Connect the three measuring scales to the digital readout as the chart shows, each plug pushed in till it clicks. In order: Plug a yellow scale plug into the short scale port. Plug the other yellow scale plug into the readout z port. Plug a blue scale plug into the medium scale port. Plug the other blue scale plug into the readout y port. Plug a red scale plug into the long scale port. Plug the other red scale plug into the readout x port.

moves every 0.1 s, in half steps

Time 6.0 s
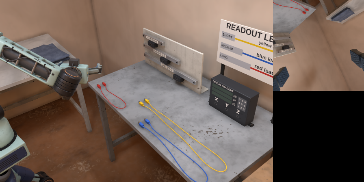C534 R432621485492530595401483497138e361563439

hold
B503499500
B510495500
B521491500
B531487500
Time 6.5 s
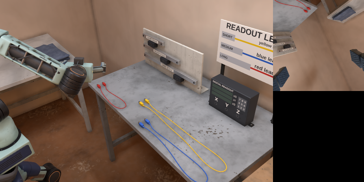C534 R438621487492530595401483497138e365563441

B540483500
B548479500
B554476499
B557475499
B558474500
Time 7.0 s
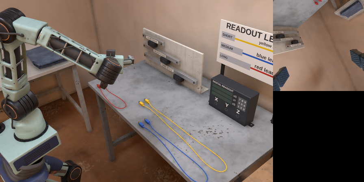C534 R467621499492530595401483497138e392563453

B559474500
B558475500
B556476500
B550478500
B543481500
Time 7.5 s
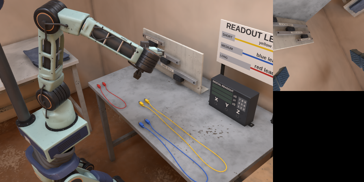C534 R497621512492531595401483497138e423563466

B536484500
B527489499
B516493499
hold
hold
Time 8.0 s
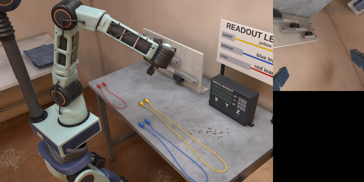C534 R508621516492530595401483497138e436563471

hold
hold
hold
hold
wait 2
R498506504499496497500
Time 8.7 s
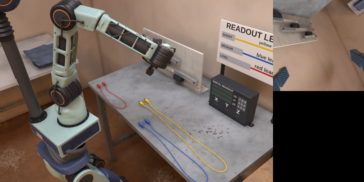C534 R507621516492530595401483497138e436563471

R494516508497492492500
R492526514496486485500
R487534516495478481500
R483542519495472476500
R479550524493466471500
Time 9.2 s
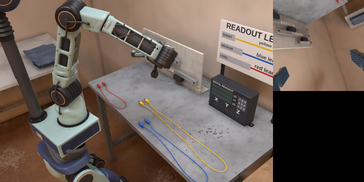C534 R504629520481536591402498480138e440564471

R474558526493460465500e529512493
R472564525498452460500e533514490
R469566522502446455500e537518494
R466568523505440452500e538518497
R466568523508436451500e539520499
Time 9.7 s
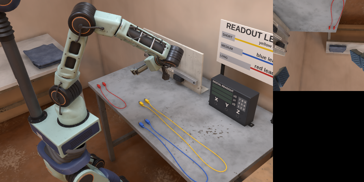C534 R496646526457549576429534438138e450569469

R469570522513430449500e543522501
R470568520520426448500e542524503
R472568519525422447500e542526505
R480564517528420449500e541526506
R483560519534418451500e541526506
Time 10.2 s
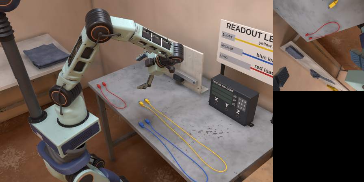C534 R489665532439562549508566425138e462576469

R489558521537420455500e538528508
R492554523538422457500e535528509
R497546523536426461500e531526509
R501540524535428465500e530524511
R503536528535432469500e528524510
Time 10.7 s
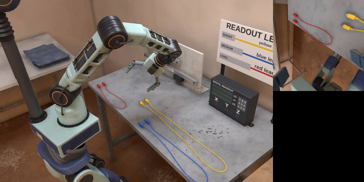C534 R487679538438574525572567483138e473584472

R505532528533438473500e525522508
R506528527530446476500e518520508
R505522524526454479500e515516506
R506518522522460483500
R505512519516470487500
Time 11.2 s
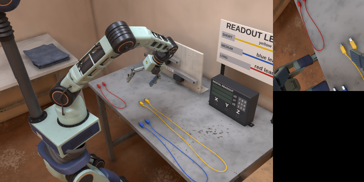C534 R489686545444581516579547539138e478590474

R503508514513480490500
R501504507507488494500
hold
hold
R500500500
hold
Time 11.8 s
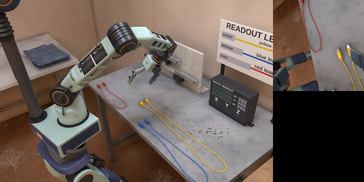C534 R489687547446583515576541550138e479591475

R500502500
R508514506
R519528510500500500460
R532544518501498498460
R540558524501498498460
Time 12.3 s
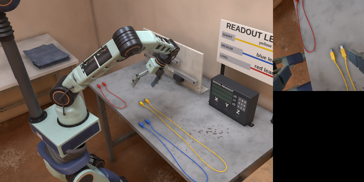C534 R494695550446583515576541550124e483595477

R543564527500500500460
R542562524500500500460
R532546518501500498460
R521532513502500496460
R512516507502502496460
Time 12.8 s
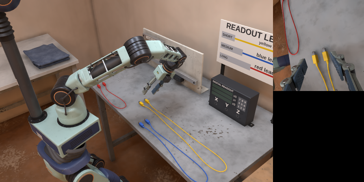C534 R503708555446583515576541551053e492609485

R504504502501500498460
R500500500500500500500
hold
R500502500
R498516504
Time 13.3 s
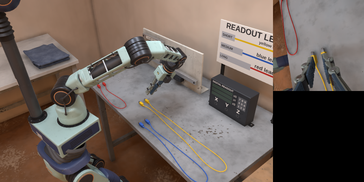C534 R503708555446583515576540551020e492609485

R495536507
R494548508500502500500
R494552508
R496536505
R499520502
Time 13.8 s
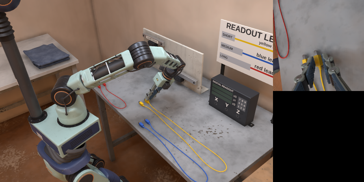C534 R502720557446583515576541550020e495616487

R497508497
R493504495
R490502493
R490502493501500498500
R490504493507500488500e491478470
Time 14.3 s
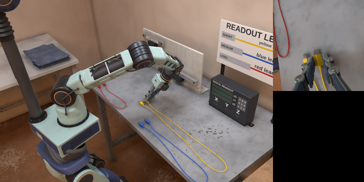C534 R500721556448584516577539550020e494615486

R488504493514500478500
R491504492519500471500
R493502491521500470500
R497502488521500470500
R498502488519500471500
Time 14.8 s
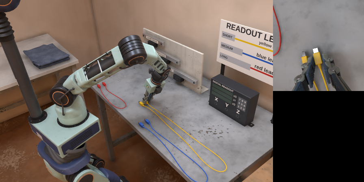C534 R498722553472590532584506555020e488603473

R501502494512500481500
hold
hold
R500500500500500500480
hold
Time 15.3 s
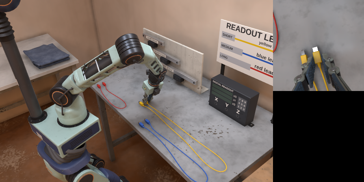C534 R498722553477591536584499555020e485600470

hold
hold
hold
hold
hold
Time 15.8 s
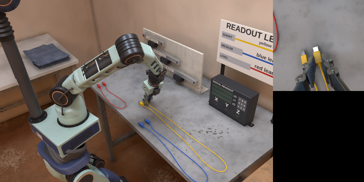C534 R498722553477591536584499555016e485600469

hold
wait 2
R499482502500502500500
R499460502499506502500
R497442507494516504500
R494430515491526507500
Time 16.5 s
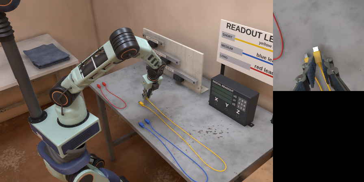C534 R497712554479591535588502547016e481594470

R489426526491530507500
R484428537491532505500
R481432550491534505500
R478440558492534503500
R478444562493534501500
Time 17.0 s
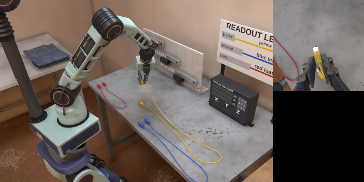C534 R493693566487593533598509516016e467578480

R474446565494534499500
R474448565494536499500
R476448566496536498500
R476446566497534497500
R475448568498534495500
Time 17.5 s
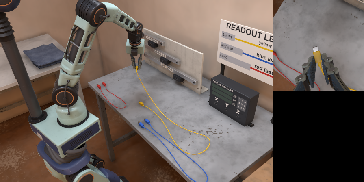C534 R486678585499595531598507482016e452569495

R478454571498536495500
R483458575501536494500
R490468580501536494500
R494476585501536492500
R501488585504534491500
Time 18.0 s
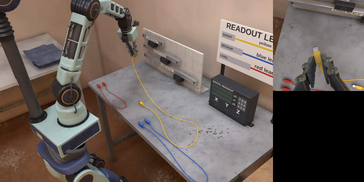C534 R483669607515595528587501450016e444569509

R504494587506534492500
R510502585508534492500
R514508584508534491500
R522510581509534489500e495540572
R528510577511534489500
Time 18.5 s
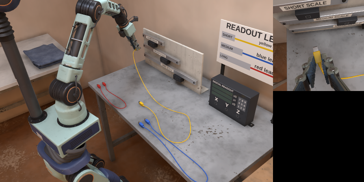C534 R487670630532591526566499425016e442578529

R539514567510528491500
R544514556509522493500
R543514542507514494500
R533510525503504497500
R519506510
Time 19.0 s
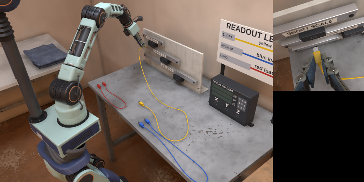C534 R497673642540588526555500416016e443590542

R508502501
hold
hold
hold
R490500504
R480500507
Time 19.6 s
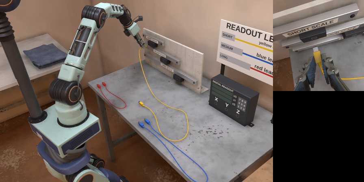C534 R496673643539588526555501416016e443590543

R485500504
R496500500
R500500500500498500500
hold
hold
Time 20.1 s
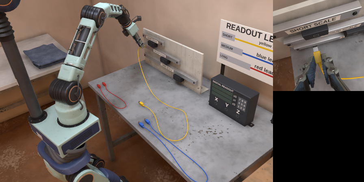C534 R494673643540588527555500417016e443590543

R514500504
R527500509
R533502510
R532502512501500498500
R526500511
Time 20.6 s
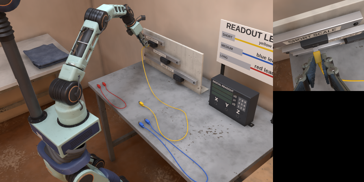C534 R501674645540588526555500417016e446594545

R519500510
R519500512
R525500517
R532500522
R537502525
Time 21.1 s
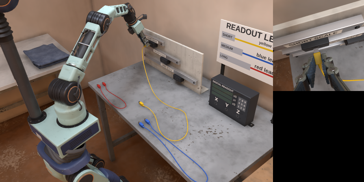C534 R503673646538589525555499417017e447598548

R534504521
hold
hold
hold
R517502507
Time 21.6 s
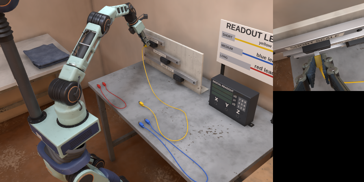C534 R503673647538589525556500417016e448600548

R506502502
R497500497503502497500
R487498490500502500500
R474498485496500505500
R469500485495500507500
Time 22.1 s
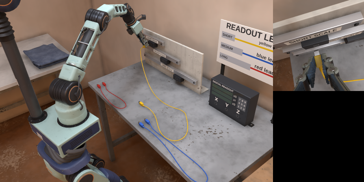C534 R500673645538589525555500417016e446595546

R484500491496500505500
R494502498
hold
hold
hold
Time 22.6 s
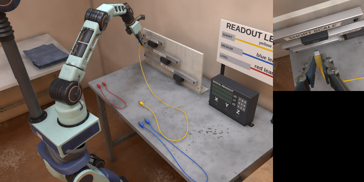C534 R498673644536590524555500417016e446595546

hold
hold
R515500506
R529500513
R532502516503500499500
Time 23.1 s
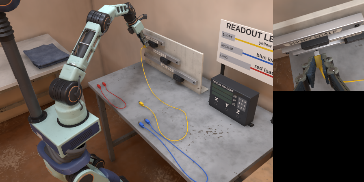C534 R502673646536590524555500417016e447597547

R525500513
R521498513
R522498514
R522498514
R522500514
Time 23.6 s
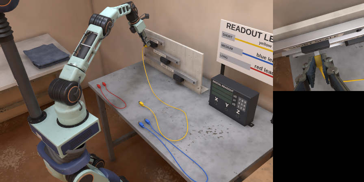C534 R504673647535591523555500417016e449603550

hold
hold
R527500518
R534500521
R539500525504500495500
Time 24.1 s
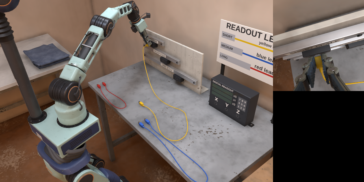C534 R506673648535591523555500416016e450605551

R529506519
hold
hold
R525506517
hold
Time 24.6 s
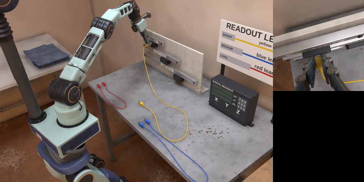C534 R507673648534591522555500417016e450608552

hold
R513502510503500497500
R502500501501500498500
R500500500500500500500
R500500500500500500510
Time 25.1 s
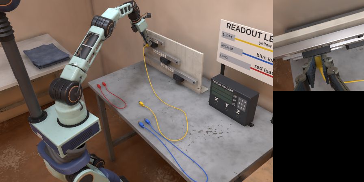C534 R507673648534591522555500417016e450605551

hold
hold
hold
hold
R492504494501500498500
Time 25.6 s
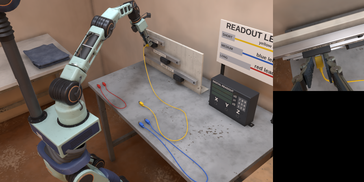C534 R506673648534591523555500417026e450605551

R483510488503500497500
R487506490
R495502496
hold
hold
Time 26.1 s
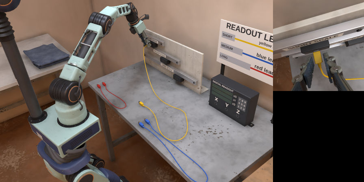C534 R504674647536590524555500417026e449600548

R500498500500500500474
R500500500
hold
hold
hold
hold
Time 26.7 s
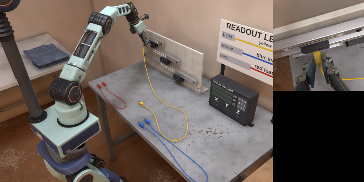C534 R504674647536590524555500417016e449600548

R505500504501500498500
R509500508502500494500
R515502511505500493500
R518502514505500493500
R517500512504500495500
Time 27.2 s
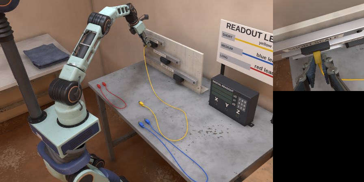C534 R505674647538589524555499416016e448601549

hold
hold
hold
R505500504e502488490
R496500498e498476484
R495500496503500497500e497482488
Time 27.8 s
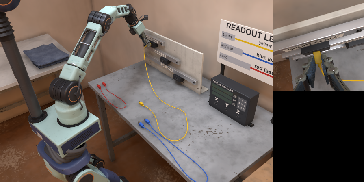C534 R505674647539588526555500417016e448598547

hold
hold
hold
R497498497500500500514
hold
R498498499
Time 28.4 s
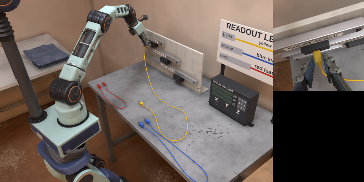C534 R504674647540588527555500417029e448597546

hold
R493494495
R478480484
R467474464499498502500
R466478442499492502500
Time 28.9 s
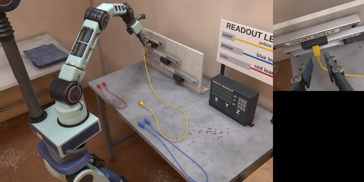C534 R500671643539588527556500417030e445591543

R474492428499482506490
R486506425500472511500
R499516426500466511500
R501520426499464513500
R500520428499464513500
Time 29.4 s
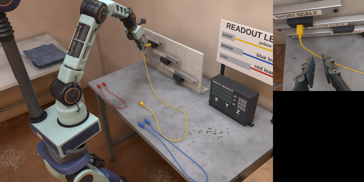C534 R496672623525590535575505434020e450577522

R500520428499464513500
R500518428501464513500
R499518426501464513500
R500518428499464513500
R499520430499462513500e557522433
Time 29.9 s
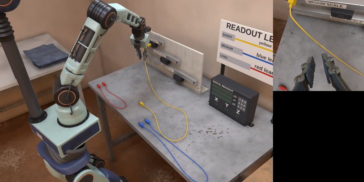C534 R495678603502592540592514463020e461576502

R500520428501462513500
R501520426501464513500
R498522428501464513500
R500528428500464511500
R502532429500464511500
